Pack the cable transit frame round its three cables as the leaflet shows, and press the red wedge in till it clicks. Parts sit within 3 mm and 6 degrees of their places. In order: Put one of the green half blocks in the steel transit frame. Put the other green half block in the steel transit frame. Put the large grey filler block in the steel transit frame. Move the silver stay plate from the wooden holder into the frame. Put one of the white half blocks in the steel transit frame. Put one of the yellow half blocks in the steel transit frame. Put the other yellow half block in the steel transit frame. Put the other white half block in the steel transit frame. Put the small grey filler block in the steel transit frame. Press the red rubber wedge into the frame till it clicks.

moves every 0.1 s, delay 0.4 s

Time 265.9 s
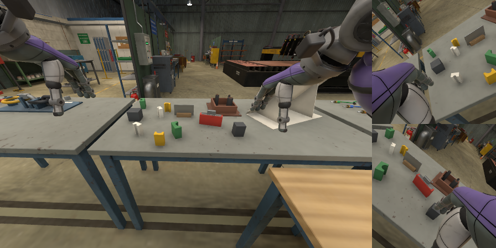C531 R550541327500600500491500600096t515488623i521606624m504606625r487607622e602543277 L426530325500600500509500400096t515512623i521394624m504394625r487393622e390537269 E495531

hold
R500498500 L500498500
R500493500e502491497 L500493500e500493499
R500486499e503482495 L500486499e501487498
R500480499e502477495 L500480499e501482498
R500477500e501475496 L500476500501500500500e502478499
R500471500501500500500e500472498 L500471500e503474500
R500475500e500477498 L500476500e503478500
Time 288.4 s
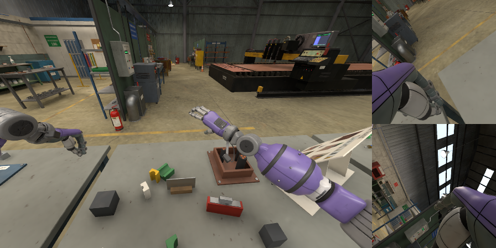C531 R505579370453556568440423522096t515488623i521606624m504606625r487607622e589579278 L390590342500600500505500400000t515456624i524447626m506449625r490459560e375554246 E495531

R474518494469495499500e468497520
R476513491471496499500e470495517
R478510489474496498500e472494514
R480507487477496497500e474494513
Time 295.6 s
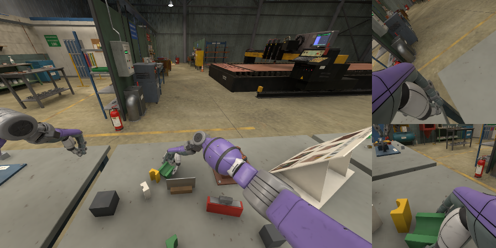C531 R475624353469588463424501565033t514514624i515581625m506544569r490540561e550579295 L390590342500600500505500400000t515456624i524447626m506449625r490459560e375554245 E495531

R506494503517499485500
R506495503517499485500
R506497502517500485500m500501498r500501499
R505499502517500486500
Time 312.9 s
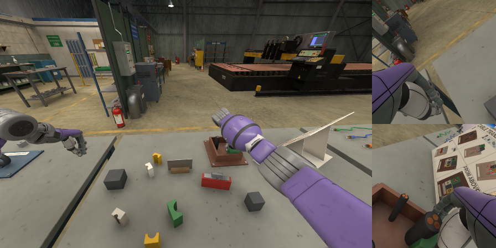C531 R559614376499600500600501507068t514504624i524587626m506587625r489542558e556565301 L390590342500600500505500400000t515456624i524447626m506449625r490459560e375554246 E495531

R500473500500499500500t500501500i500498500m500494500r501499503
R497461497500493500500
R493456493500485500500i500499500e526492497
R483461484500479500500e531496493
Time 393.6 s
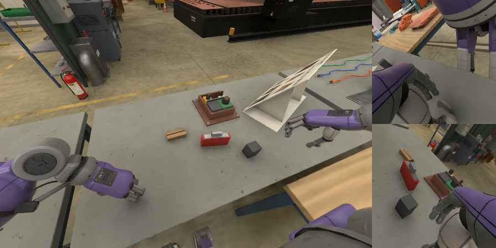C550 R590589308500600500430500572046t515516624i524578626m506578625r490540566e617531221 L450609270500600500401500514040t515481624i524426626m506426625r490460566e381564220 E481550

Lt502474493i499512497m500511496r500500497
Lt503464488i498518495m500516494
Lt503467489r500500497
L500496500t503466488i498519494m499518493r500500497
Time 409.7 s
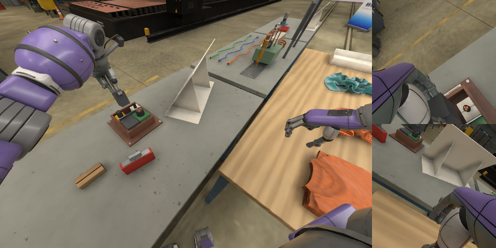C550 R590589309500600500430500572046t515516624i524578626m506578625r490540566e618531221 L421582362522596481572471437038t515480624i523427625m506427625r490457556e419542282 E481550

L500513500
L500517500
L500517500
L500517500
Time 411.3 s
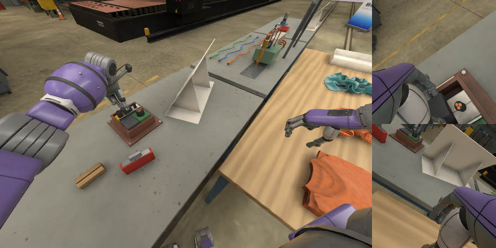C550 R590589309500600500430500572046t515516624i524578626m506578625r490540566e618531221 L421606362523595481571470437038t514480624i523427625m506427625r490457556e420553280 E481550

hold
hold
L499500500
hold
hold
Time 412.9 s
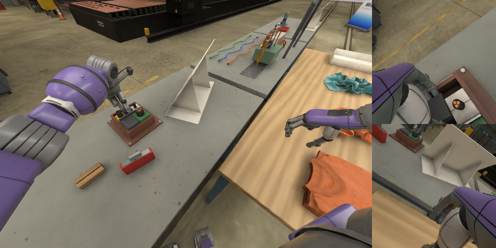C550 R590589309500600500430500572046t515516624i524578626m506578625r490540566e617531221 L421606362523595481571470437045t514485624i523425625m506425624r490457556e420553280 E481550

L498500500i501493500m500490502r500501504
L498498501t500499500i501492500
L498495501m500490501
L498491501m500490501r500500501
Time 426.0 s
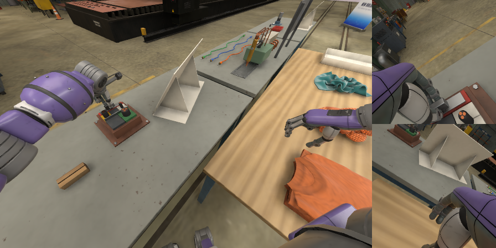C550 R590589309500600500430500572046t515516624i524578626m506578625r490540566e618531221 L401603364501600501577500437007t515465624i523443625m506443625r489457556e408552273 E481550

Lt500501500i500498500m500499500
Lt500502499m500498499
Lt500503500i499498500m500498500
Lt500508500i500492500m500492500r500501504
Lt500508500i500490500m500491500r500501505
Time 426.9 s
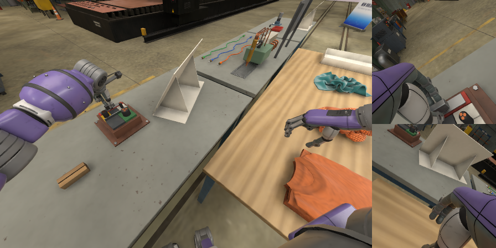C550 R590590309500600500430500572046t515516624i524578626m506578625r490540566e618531221 L401602365501600501577500437024t515473625i524434626m507434625r489458559e408552273 E481550

L500493499r500501502
L499480499500501500500
L492473492500504500500e482487491
L480475477500506500500e467489477
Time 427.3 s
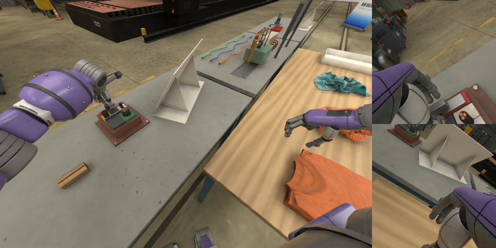C550 R590590309500600500430500572046t515516624i524578626m506578625r490540566e618531221 L401602365501600501577500437030t515476624i524430626m507431625r490459565e408552273 E481550

L471482466499508500500
L465490461499509500500
L465498460499510500500
L464499460499510500500
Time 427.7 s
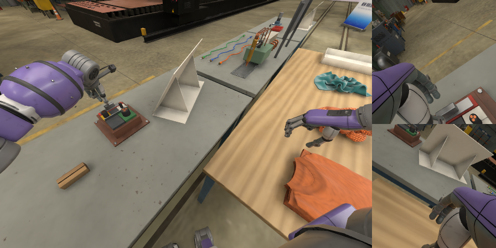C550 R590590309500600500430500572046t515516624i524578626m506578625r490540566e617531221 L397592360501600501574500433030t515476624i524430626m507431625r490460566e400548268 E481550

L469500464499508500500
L475501471500506500500
L483501481500504500500e488495478
L493500493
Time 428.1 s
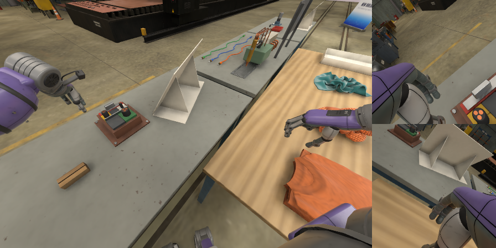C550 R590590309500600500430500572046t515516624i524578626m506578625r490540566e618531221 L382590343500600500563500423030t515476624i524430626m507431625r490460566e385548249 E481550

hold
hold
L500500500
hold
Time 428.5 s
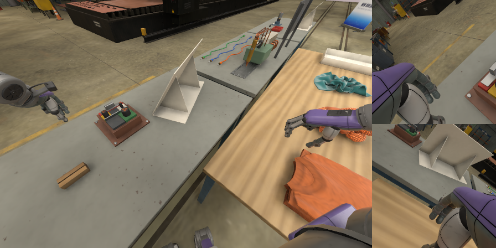C550 R590589309500600500430500572046t515516624i524578626m506578625r490540566e618531221 L375589334500600500559500419030t515476624i524430626m507431625r490460566e380546239 E481550

hold
hold
hold
hold
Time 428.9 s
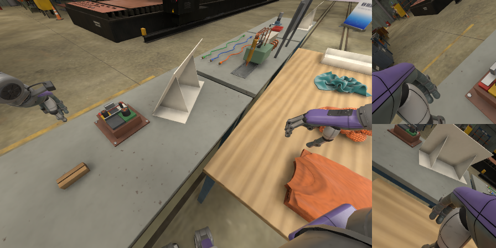C550 R590589309500600500430500572046t515516624i524578626m506578625r490540566e618531221 L375589334500600500559500419030t515476624i524430626m507431625r490460566e380546239 E481550

hold
hold
hold
hold
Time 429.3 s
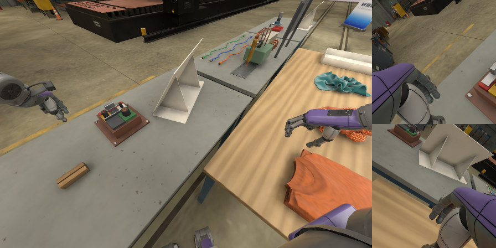C550 R590589309500600500430500572046t515516624i524578626m506578625r490540566e618531221 L375589334500600500559500419030t515476624i524430626m507431625r490460566e380546239 E481550

hold
hold
hold
hold
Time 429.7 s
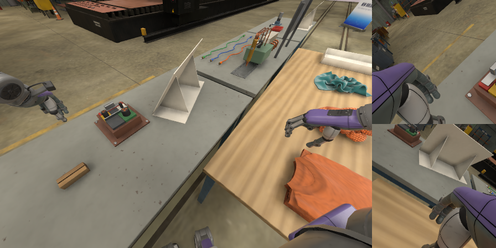C550 R590589309500600500430500572046t515516624i524578626m506578625r490540566e618531221 L375589334500600500559500419030t515476624i524430626m507431625r490460566e380546239 E481550

done
